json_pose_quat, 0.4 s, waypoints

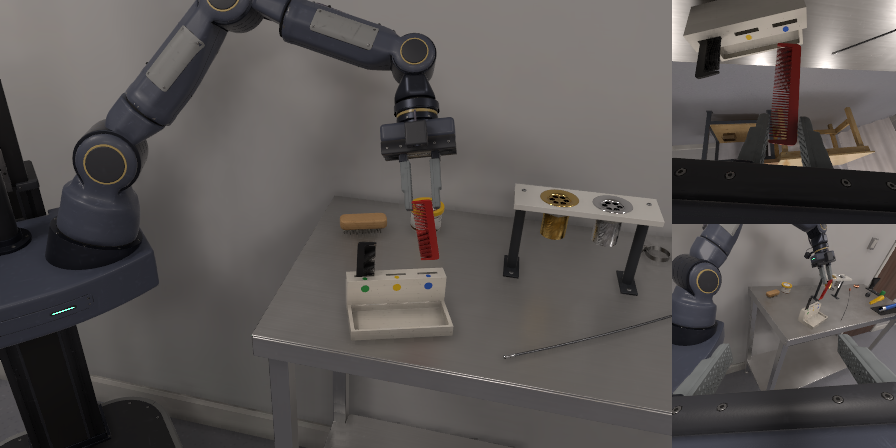R 402 -98 333, -20 94 -29, 91 28 30, 110. L 464 571 209, 56 -27 -78, 61 77 17, 29. Camera 1117 50 648, -75 43 -50, 50 87 0
{"right": {"position": [0.402, -0.098, 0.333], "rotation": [0.399, -0.401, -0.694, -0.446], "gripper": 0.110}, "left": {"position": [0.464, 0.571, 0.209], "rotation": [0.331, 0.337, 0.881, -0.029], "gripper": 0.029}}

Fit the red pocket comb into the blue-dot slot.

{"right": {"position": [0.401, -0.097, 0.333], "rotation": [0.398, -0.401, -0.694, -0.446]}, "left": {"position": [0.449, 0.600, 0.193], "rotation": [0.410, 0.208, 0.883, -0.091], "gripper": 0.026}}
